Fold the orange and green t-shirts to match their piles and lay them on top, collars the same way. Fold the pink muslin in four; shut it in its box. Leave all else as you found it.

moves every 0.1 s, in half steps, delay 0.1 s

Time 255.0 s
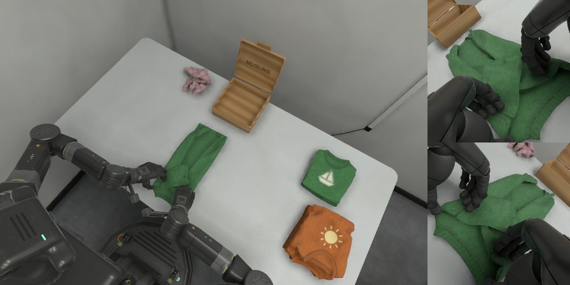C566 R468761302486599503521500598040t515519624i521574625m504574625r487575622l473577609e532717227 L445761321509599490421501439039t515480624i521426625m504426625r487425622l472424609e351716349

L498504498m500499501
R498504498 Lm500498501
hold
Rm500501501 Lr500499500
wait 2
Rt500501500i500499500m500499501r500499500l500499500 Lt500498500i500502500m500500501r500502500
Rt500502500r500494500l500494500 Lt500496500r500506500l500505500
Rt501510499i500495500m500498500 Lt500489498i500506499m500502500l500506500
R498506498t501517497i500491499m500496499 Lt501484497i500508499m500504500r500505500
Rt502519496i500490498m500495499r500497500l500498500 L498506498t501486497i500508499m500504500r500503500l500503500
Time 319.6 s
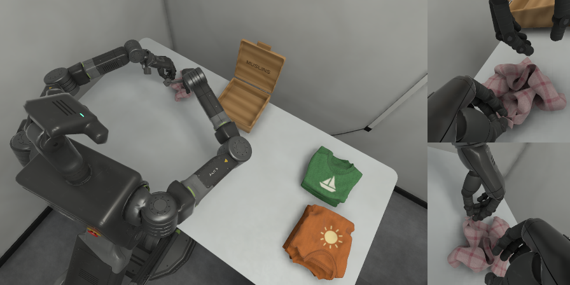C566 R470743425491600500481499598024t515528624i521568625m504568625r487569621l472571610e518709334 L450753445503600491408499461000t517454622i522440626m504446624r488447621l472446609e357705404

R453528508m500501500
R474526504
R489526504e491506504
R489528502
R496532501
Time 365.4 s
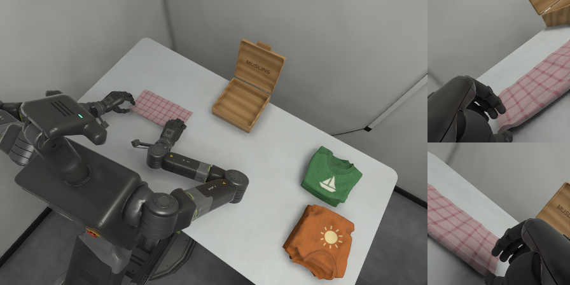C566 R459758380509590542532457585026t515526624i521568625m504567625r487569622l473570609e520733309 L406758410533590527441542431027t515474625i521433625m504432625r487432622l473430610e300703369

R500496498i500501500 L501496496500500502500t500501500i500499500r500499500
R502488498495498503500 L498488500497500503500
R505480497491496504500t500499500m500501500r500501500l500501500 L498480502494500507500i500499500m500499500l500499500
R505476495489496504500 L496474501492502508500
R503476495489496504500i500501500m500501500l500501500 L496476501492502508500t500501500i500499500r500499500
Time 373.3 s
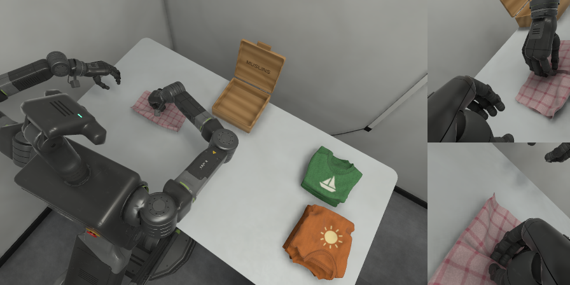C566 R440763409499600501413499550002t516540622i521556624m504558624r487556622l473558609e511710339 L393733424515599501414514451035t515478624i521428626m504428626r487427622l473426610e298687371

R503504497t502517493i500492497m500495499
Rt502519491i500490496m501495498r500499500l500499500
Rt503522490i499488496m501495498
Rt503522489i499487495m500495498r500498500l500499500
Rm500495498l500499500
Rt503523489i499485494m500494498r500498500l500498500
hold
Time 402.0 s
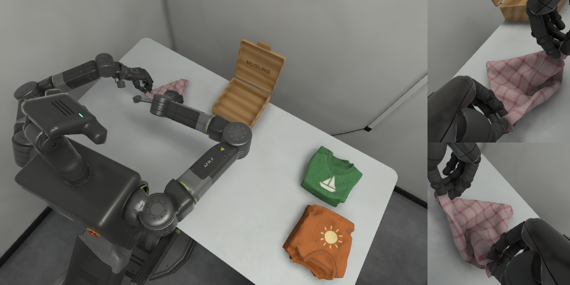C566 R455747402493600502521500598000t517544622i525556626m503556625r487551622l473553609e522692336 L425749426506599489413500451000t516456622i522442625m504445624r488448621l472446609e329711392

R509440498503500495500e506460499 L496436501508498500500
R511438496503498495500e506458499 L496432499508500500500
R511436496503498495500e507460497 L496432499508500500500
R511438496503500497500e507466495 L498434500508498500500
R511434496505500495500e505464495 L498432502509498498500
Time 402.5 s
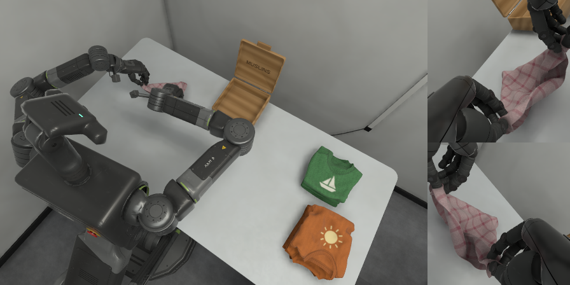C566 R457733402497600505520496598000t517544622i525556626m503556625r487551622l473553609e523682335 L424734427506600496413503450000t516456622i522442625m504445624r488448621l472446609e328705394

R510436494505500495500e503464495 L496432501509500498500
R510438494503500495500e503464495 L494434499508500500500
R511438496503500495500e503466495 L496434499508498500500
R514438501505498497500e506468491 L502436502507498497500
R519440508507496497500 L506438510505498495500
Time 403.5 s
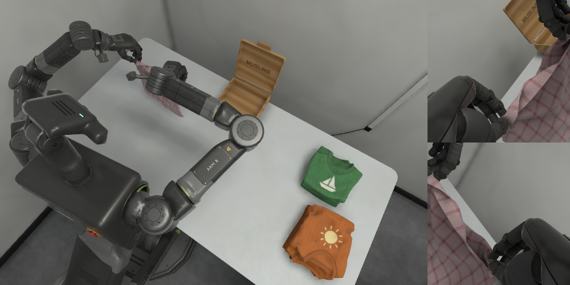C566 R466701405503599516515484598000t515546621i520557626m503554624r487551622l473553609e527667329 L426701432513599508416515448000t516456622i522442625m504445624r488448621l472446609e333695399

R522442513509496498500t504523488e507478485 L511440513504498493500
R524442514509496498500e505478487 L511440513504496493500
R524442514509496498500e507482485 L509442512506496493500
R519456508506496499500e502486492 L506458508505498495500
R509476504i501480492 L503476503
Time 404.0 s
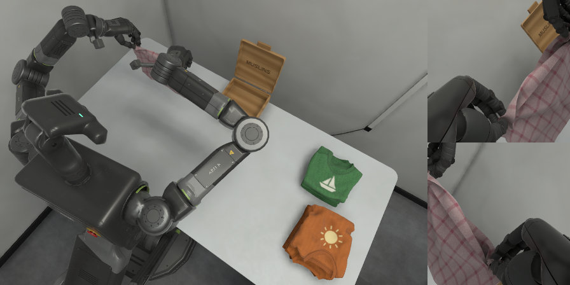C566 R472687410503597524511476596000t515546621i519557626m503554624r487550622l473552609e529662326 L428687436519597513419523446000t516456622i522442625m504445624r488448621l472446609e338690402

L500494500500500498500
hold
Rt502523488m501493497
Ri491483493
Rr500499500l500499500
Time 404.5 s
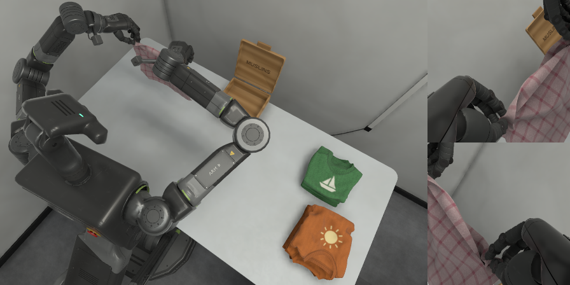C566 R472685410503597524511476596000t517548621i529555626m503554625r487550622l473552609e529662326 L428685437520597513419524446000t516456622i522442625m504445624r488448621l472446609e338690402

Ri493482492m501492496
Ri499479490
hold
hold
Ri502478491 Lt501490496i499509497m500502499
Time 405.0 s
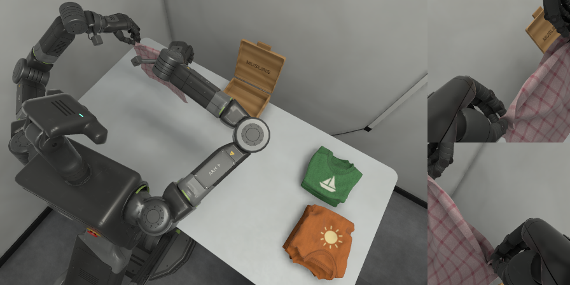C566 R472685410503597524511476596000t514549621i516558626m502555625r487549622l473551609e529662326 L429685437520597513419524446000t516456622i522442625m504445624r488448621l472446609e338690402

Lt501492497
hold
Ri491482492 Lm500501500
Ri490484493 Li499508497
hold
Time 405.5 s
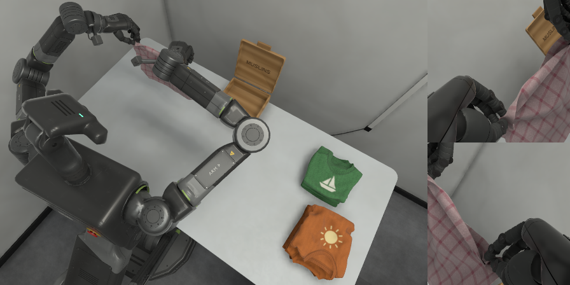C566 R472685410503597524511476596000t515550621i525555626m503555625r487549622l473551609e529662326 L429685437520597513419524446000t516456622i522443625m504445624r488448621l472446609e338690402

Ri496480491m502491496 Ll500501500
hold
hold
hold
hold
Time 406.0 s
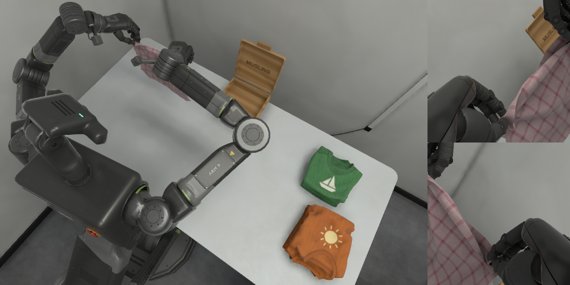C566 R472685410503597524511476596000t515550621i525556626m503556625r487549622l473551609e529662326 L429685437520597513419524446000t515456622i521442625m504445624r488448621l472447609e338690402

hold
hold
hold
hold
hold
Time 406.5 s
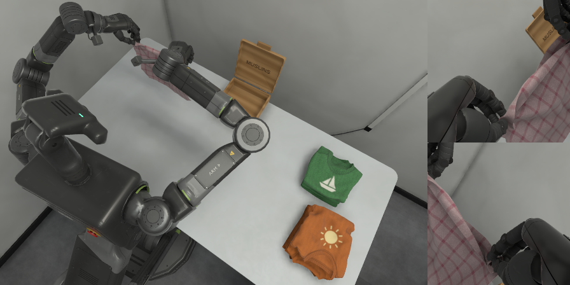C566 R472685410503597524511476596000t515550621i525556626m503556625r487549622l473551609e529662326 L429685437520597513419524446000t515456622i521442625m504445624r488448621l472447609e338690402

hold
R511510513504500499500 L509510514502498498500
R520524531506500499500 L518524531503498497500
R526534541506500499500 L522534540503498495500t501490496i499509497m500502499
R526532541508500500500 L521532542506498493500t502487495i499511496m500503499e506516499
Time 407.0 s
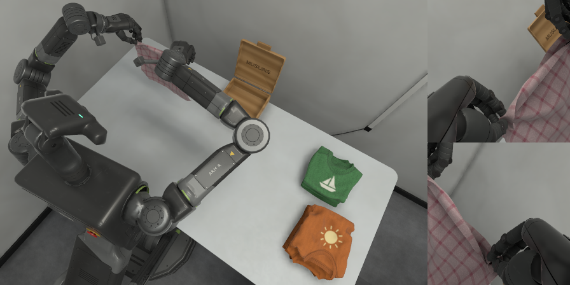C566 R475689415503596527511473596000t515550621i525556626m503556625r487549622l473551609e529666327 L431689441522597514420526446000t515456622i521442625m504445624r488448621l472447609e339693402

R524530540508500500500 L520530539506498493500t502484493i499513495m500503498
R524530538508500500500 L520528537506498493500t502481491i499515494m500504498r500501500
R524532538508500500500 L520530537505496495500t503478489i498517493m501505497
R523532536508500500500 L519532535505496495500t503476487i498518492m501506497
R509534514506500499500e502520500 L505534513505498495500
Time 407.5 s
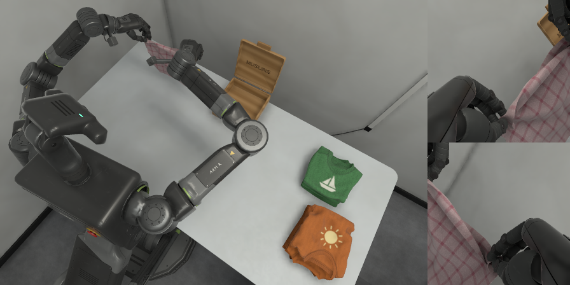C566 R481697426503594533511467594000t515550621i525556626m503556625r487549622l473551609e529673328 L437697452526595519423532445000t515455622i521442625m504446624r488449621l472447609e342697402

R494536488504500499500 L492534488
R485536474504500499500 L483534474503500497500
R484538472504500499500 L481536473503500497500t503479490i498517494m500505498
R485540474504500499500 L483538474t502482491i498516494
R485538474 L485538474502500498500t503480491l501501500
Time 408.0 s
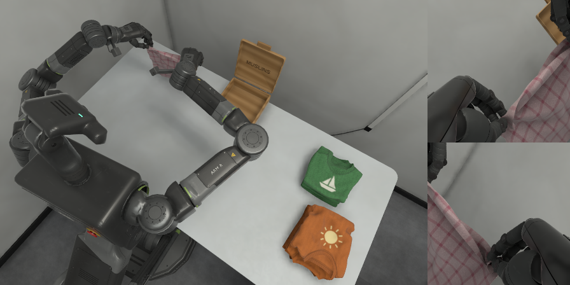C566 R479707423504593537510463592000t515550621i525556626m503556625r487549622l473551609e531679327 L434708450529593521424536446000t515455622i521442626m504446624r488449621l472447609e335703398

R484538470502500500500 L482536471t503477488i499519492m500506497r500501500
R483536465 L481536465t503478489i499518493
R482536463e506518493 L480536463t504477488i499519492
R482536463e503516495 L480536463t504476487i500520492m501507497
R480536463e501520496 L479534465
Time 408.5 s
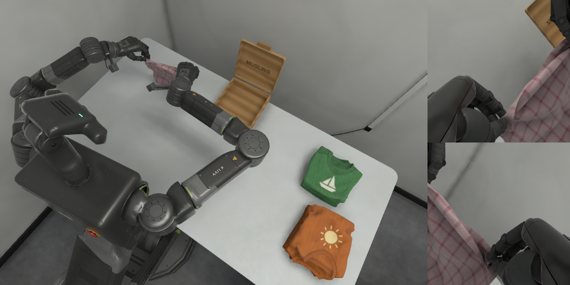C566 R474718416504593538510462592000t515550621i525556626m503556625r487549622l473551609e532685325 L430718442530593522425537446000t514454622i519442626m503446624r488450621l473448609e325707392

R480536463e501524496 L479536465
R480538463e500524498 L480536463t503476487l500501500
R480538463 L480536463t502482492i495515494m500504498
R481536465 L481534465t501487495i495512496m500503499
R482536463 L480536463t501492497i495510497m500502500
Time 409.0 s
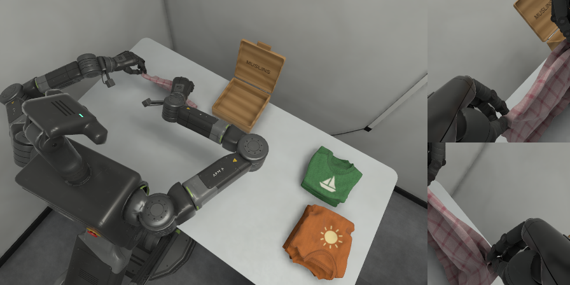C566 R469728407504592538510462592000t515550621i525556626m503556625r487549622l473551609e532692324 L424728433530593522425537446000t516454622i524443626m504447624r488450621l473448609e317708385

R482536463 L480538463t501492497i497511496r500501500
R480536463 L480536463
R478536462498500500500e494522501 L480534463498500502500t502490496i499512496m501503499
R478536462496500501500e491520502 L478534462497500503500l500501500
R478534462496500501500e491522504 L478534460497500503500
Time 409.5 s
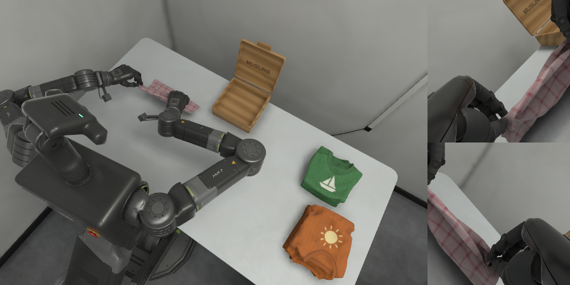C566 R463738397504593537510463592000t515550621i525556626m503556625r487549622l473551609e531698324 L418738423529593522424536446000t515455623i522442627m504447625r488451621l473449609e309707379

R478536460494500501500e491526504 L478534460497500503500t501490496
R478534460e489526504 L478534460497502503500
R478532460496500501500e489524504 L478532462497502503500
R476534460496500501500e487526503 L476534460497500505500r500501500
R478534460494500501500 L478532460497500505500
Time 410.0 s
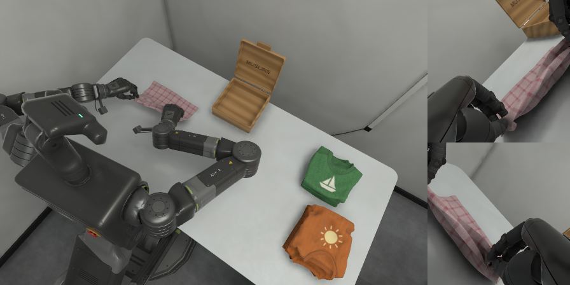C566 R457747387503594533511467594000t515550621i525556626m503556625r487549622l473551609e528705324 L412747414527594519423533445000t515455623i522442627m504447625r488451621l473449609e304704373

R479528465492500500500 L481528465496500507500
R482522469492500500500 L483522467494500507500
R486518472492500500500 L484518472494500507500
R486518472491500502500 L486516472494500509500
R486518472489500502500 L486516470496500509500
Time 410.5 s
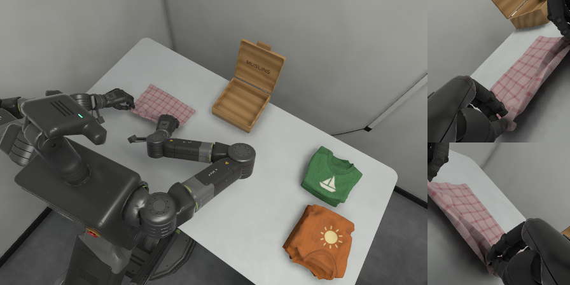C566 R452754379503596526511474596000t515550621i525556626m503556625r487549622l473551609e525710325 L407754405521597515422526444000t515455623i522442627m504447625r488452621l473449609e301702370

R485516474490500500500e488508508 L488516473496500507500
R489510483e492502508 L491510484497500505500
hold
L500498498
hold
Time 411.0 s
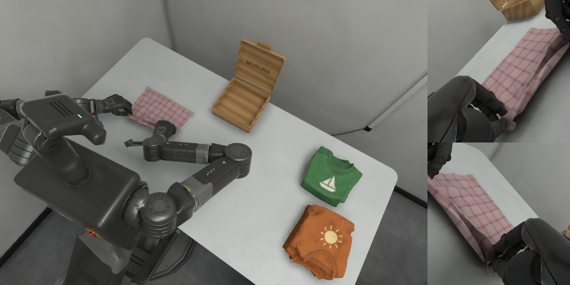C566 R449758375503598521511479597000t515550621i525556626m503556625r487549622l473551609e523712326 L405757401517598512420521443000t515455623i522442627m504447625r488452621l473449609e300702370

hold
R508478508 L506478510
R516460520500500502500 L514460520
R521450525 L519450527t501488495i498513495
R521452525 L519450527t501490496i498512496
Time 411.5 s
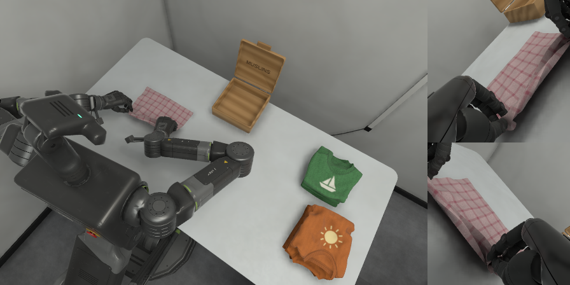C566 R452751379502598521511479597000t515550621i525556626m503556625r487549622l473551609e526708326 L407751405517598512420521443000t515455623i522442627m504447625r488452621l473449609e302702372

R519450525e513462505 L517452526
R519450527e514460503 L518452529
R523446532e512460501 L521446534500500498500
R528444539502500500500e513460497 L526442539
R529442542e513460497 L528442541502500498500
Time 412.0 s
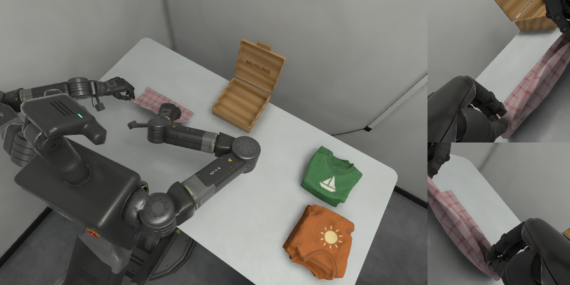C566 R457738387502598521511479597000t515550621i525556626m503556625r487549622l473551609e529698327 L412738413517598512421521443000t515455623i521442627m504447625r488452621l473449609e308704378

R529440542504500499500e511462496 L527440545503500497500
R529440542504500499500e509464498 L527440543503500497500
R528440541e507466497 L527440543t502488495i499513495m500503498e537498537
R529440544504500501500e507466497 L527440543502500498500t501489496i499512496
R529440544 L527440543503500497500
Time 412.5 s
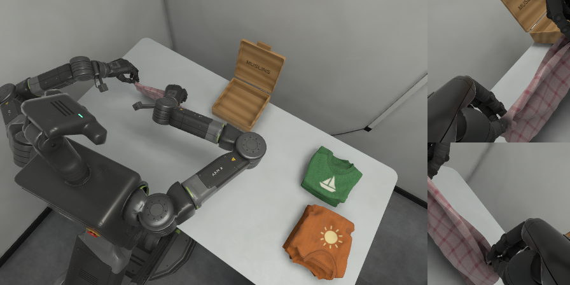C566 R464723399502597523511476597000t515550621i525556626m503556625r487549622l473551609e531688326 L420723425519597514421524444000t515455623i522442627m504447625r488452621l473449609e318704387

R529442542504500499500 L526442541
R529440542504500499500 L527440543503500497500
R531446546506500499500 L528444547505500497500
R532454548508500500500 L530450550505500495500t501488495i498514495m500504498
R534456551508500500500 L532454550506500493500t501489496i498513496
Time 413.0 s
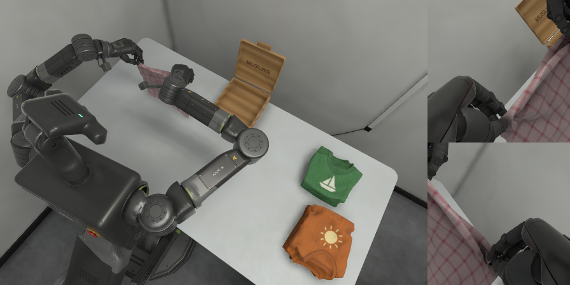C566 R472709412502596528511472596000t515550621i525556626m503556625r487549622l473551609e531682327 L427709438523596516422527444000t515455623i522442627m504447625r488452621l473449609e329703395

R535454551508500500500e497480503 L534454551506498493500t502486494i498514494
R534454549509502498500e494478507 L531454552506498493500t502483493i499516494m501505498
R534458549509502498500e494484507 L532456550506500493500t503480490i499518492m501506497r500501500l500501500
R531474546509500498500 L528474547506500493500t503477489i499520492m501507497
R528492541508500500500 L526492541506500493500t504474486i498522491m501508496
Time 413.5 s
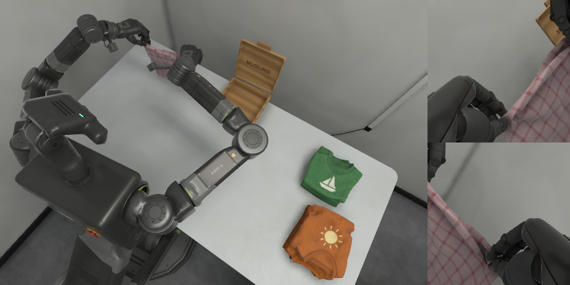C566 R481699426504594534511466593000t515550621i525556626m503556625r487549622l473551609e529677328 L436699452528594519424534445000t515454623i522442627m504447625r488452621l473450609e341701401

R526504537508500500500 L522502538505500495500t504473486m501509496
R525504536508500500500 L522502538505500495500
R524504538509500498500 L524500538505498495500i498523490
R525504536 L523502536505498495500i499523490
R516504520504500499500 L514500522t504473485
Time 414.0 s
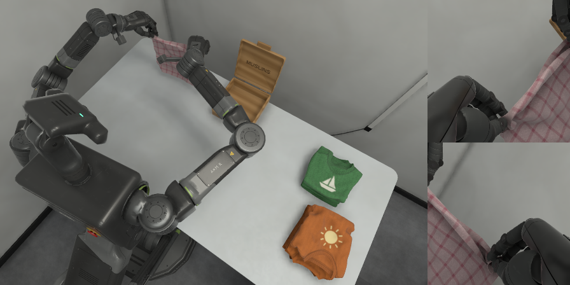C566 R487700436504592539510461591000t515550621i525556626m503556625r487549622l473551609e528680331 L442700462532592523425540447000t516453623i524442627m504448625r488453621l473450609e349702403

R505502505 L503500505502500498500
L498496498
Lt503480490i500520492m501506497
Lt502488495i500515495m500504498
Lt501490496i499514495
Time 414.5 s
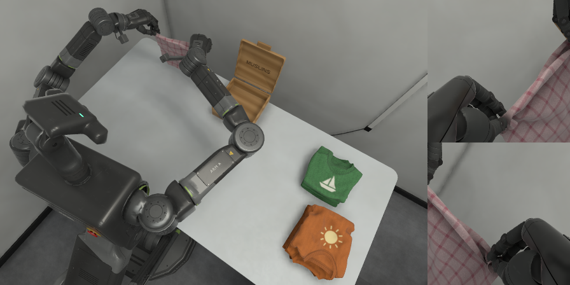C566 R488701437504591540510460591000t515550621i525556626m503556625r487549622l473551609e527681331 L442700464533591524426541447000t516454623i523442627m504448625r488453621l473450609e349702403

Lm500504498
hold
R501496496
hold
hold
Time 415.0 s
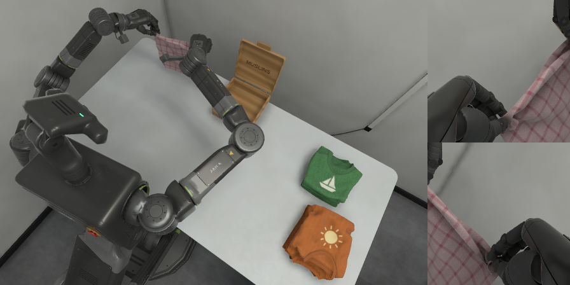C566 R488701437504591540510460591000t515550621i525556626m503556625r487549622l473551609e528681331 L442700464533591524426541447000t515454623i521442627m504448625r488453621l473450609e349702403

hold
hold
hold
hold
R493508486 L495508487
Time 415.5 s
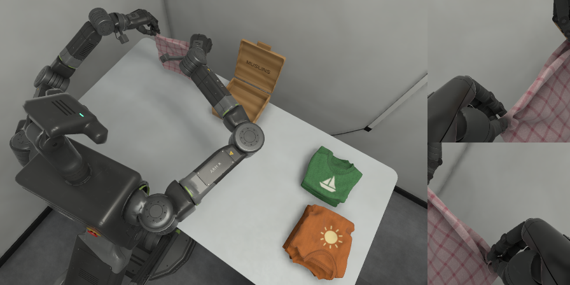C566 R488700437504591540510460591000t515550621i525556626m503556625r487549622l473551609e528681331 L442700464533591524426541447000t515454623i521442627m504448625r488453621l473450609e349702403

R485520476e506508493 L489518477
R482526471500502498500e506510493 L484524472
R482524469e506512493 L482524469
R476526460500500500500e509518490 L478524460
R472524451e511518486 L472522451
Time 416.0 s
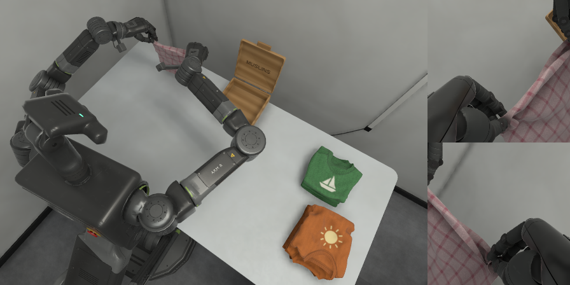C566 R483707430505591540511459591000t515550621i525556626m503556625r487549622l473551609e530684328 L438707457533591524426541447000t515454623i521442627m504448625r488453621l473450609e342706400

R467522445e511516486 L470522444
R468524443e509516488 L468522441t502486494i499516494m501505498
R468524443e507516489 L468522443t502483492i499518493
R470524444e504516491 L468522443t502480490i499519492m501506497
R470524444e504516493 L470524444t502481491i499518493
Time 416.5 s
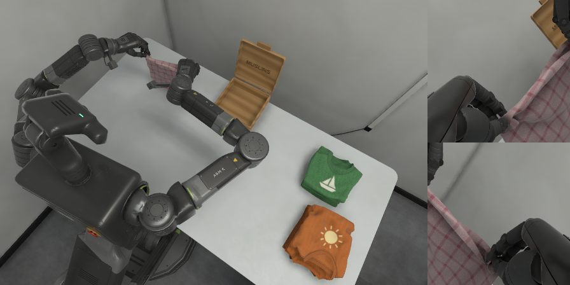C566 R475713416505591541511459591000t515550621i525556626m503556625r487549622l473551609e532688325 L430713442533591524426541447000t516454623i521442627m504448625r488453621l473450609e328709392

R469524446e501518494 L471524446t502480491i498519493
R472532453e499520496 L474532453498502502500t502477488i498521491m500507496
R478538460498500500500 L478536460t502480491i498519493m500506497
R481544465 L479542465498500502500t502481491i497518493l500501500
R481544465496500501500 L481544465497500503500t500489496i494512496m501503499
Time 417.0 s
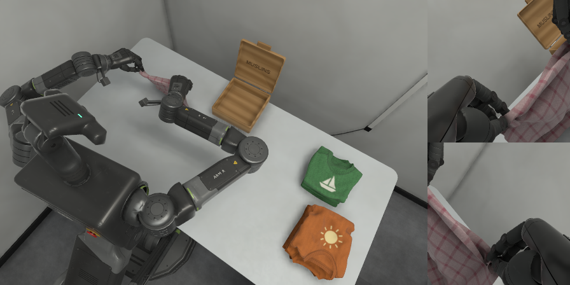C566 R468723405505592540511460591000t515550621i525556626m503556625r487549622l473551609e532694323 L423722431533592523425540447000t515453623i523444627m503448625r488453621l473451609e317709384

R479542466 L481542465
R479542465 L482542463
R479542465498500500500 L481542465500500502500m501504498
R481542465496500499500e494522501 L481540465497500503500
R481540467496500501500e494520501 L481538467497500503500
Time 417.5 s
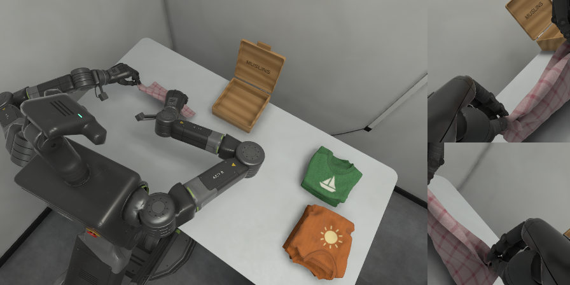C566 R462734396505593538511462592000t515550621i525556626m503556625r487549622l473551609e530702323 L418734422531593521425538446000t515454623i521443627m504448625r488453621l473451609e309708378

R484538470496500501500e494522499 L484536470497500503500m500504498
R484534472496500501500e494524499 L484536470497500505500
R484534470496500501500e492522500 L484534470
R484534472496500501500 L484534470497500503500i499514495
R484536470494500501500 L484534470497500505500e486490489
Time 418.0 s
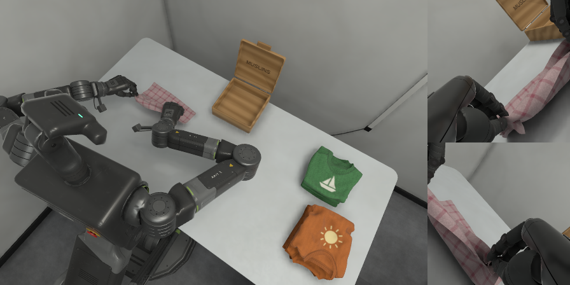C566 R458744389504594534511466593000t515550621i525556626m503556626r487549622l473551609e528708323 L413744415528594519424534445000t515454623i521443627m504448625r488453621l473451609e305707373

R484536470 L484534470
R484534472496500501500 L484532470497500503500
R484528472494500501500 L486528470497500505500
R484520472492500500500 L486520472496500507500
R484518472492500500500 L486516472494500509500
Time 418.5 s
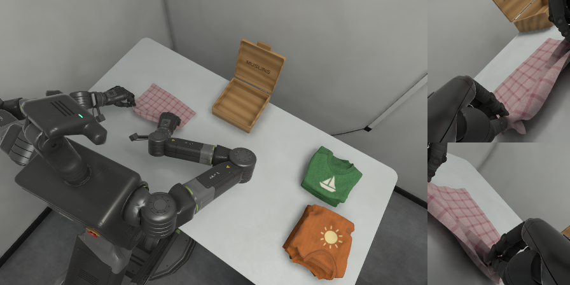C566 R453753381504596529511471595000t515550621i525556626m503556626r487549622l473551609e526714323 L409752407524596517422529444000t515454623i522443627m504448625r488453621l473451609e302705370

R484518472489500502500e490506506 L486516470494500509500
R486518472489500502500 L486518470494500509500
R487516475492500500500 L486516472494500507500
R492510482494500501500 L491510484497500505500
R495502493 L497502493
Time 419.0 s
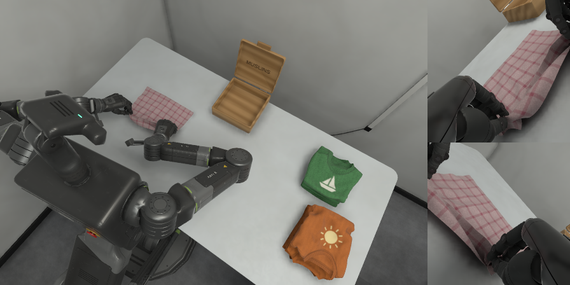C566 R449757375503598521512479597000t515550621i525556626m503556626r487549622l473551609e523716323 L405757401517598512421521443000t515454623i522443627m504448625r488453621l473451609e300703369

hold
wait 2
Rt503517491i495483492m501491496r500501500l500501500 Lt501491496i498512495m501503498r500499500l500499500
Rt502505498i495490496m501496498r500505500l499505500 L500496498t500499499i498507497m500499499r500495500l499495500
R500496498t500490502i496499498m501501499r500507500l500507500 Lt500508501i499500499m500495500r500493500l499491500
Rt500485504i498503499m501503500r500507500l499510500 Lt500512501i499499498m500494500r500493500l500489500
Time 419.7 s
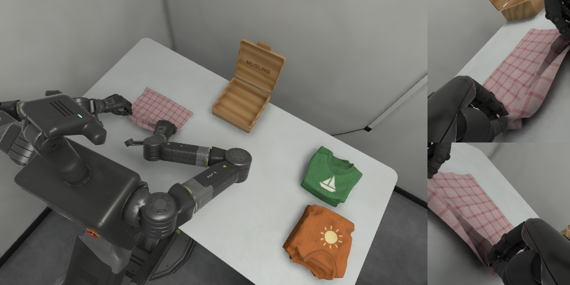C566 R449757375503598520512479597000t514549621i523557626m503557626r487553621l472555609e523716324 L405757401517598512420521443000t515456623i521443626m504445625r488449621l472447609e300703369

Rt501483504i498502499r500507500l500506500 Lt500511501i500498499m500495500r500492500l501494500
Rt501488503m500502500l500504500 Ll501495500
Rt501496501 Lt500502500m500499500
Rt500501500
Rt500498499i500504500m500504500r500504500l500505500 Lt500504500i500496500m500496500r500495500l500495500
Rr500504500 Lt500504500
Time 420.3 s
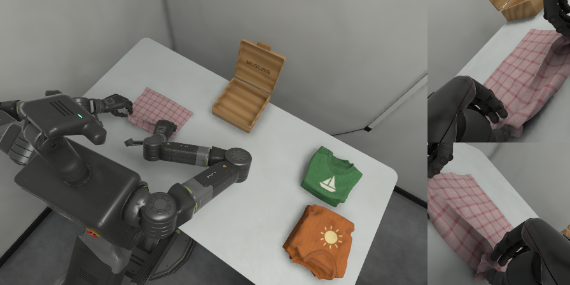C566 R449757375503598520512479597011t515534625i521559625m504559625r487560621l473562609e523716324 L405757401517598512420521443010t515466624i521441625m504441625r488441621l473438609e300703369

Rt500497500 Li500496500
Rl500501500
Rt500496500i500504500m500504500r500504500l500503500 L500496498t500503500i500496500m500497500r500497500l500497500
R502496498t500497500 L502494498500500502500
Rt500495500i500505500m500505500r500505500l500504500 L502494498497498503500t500505500i500495500m500495500r500495500l500495500
